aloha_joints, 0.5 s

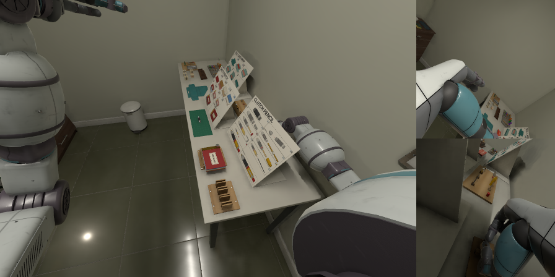R joints 12 45 6 79 42 -49 3, 627 -680 15, 7 -2 -100, 97 -24 8, 3, tips 24 41 133, 27 75 135, 9 54 89. L joints 63 13 -18 118 26 -89 98, 717 18 692, 47 -83 -30, -86 -51 4, 119, tips 21 14 152, 30 -130 154, 6 -130 154. Torso joints 567. Base. Head -22 46. Camera 104 -30 748, 64 -26 -72, -38 -93 0
[1.100, 0.234, -0.316, 2.066, 0.453, -1.557, 1.718, 1.00, 0.021, 0.014, 0.152, 0.030, -0.130, 0.154, 0.006, -0.130, 0.154, 0.201, 0.792, 0.099, 1.380, 0.740, -0.860, 0.049, 0.02, 0.024, 0.041, 0.133, 0.027, 0.075, 0.135, 0.009, 0.054, 0.089, 0.567, 0.000, 0.000, 0.000, -0.386, 0.803]

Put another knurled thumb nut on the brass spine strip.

[1.101, 0.234, -0.316, 2.066, 0.454, -1.558, 1.718, 1.00, 0.021, 0.013, 0.152, 0.030, -0.130, 0.154, 0.006, -0.130, 0.154, 0.198, 0.803, 0.107, 1.400, 0.743, -0.877, 0.058, 0.00, 0.025, 0.044, 0.131, 0.027, 0.070, 0.133, 0.009, 0.054, 0.081, 0.567, 0.000, 0.000, 0.000, -0.388, 0.803]
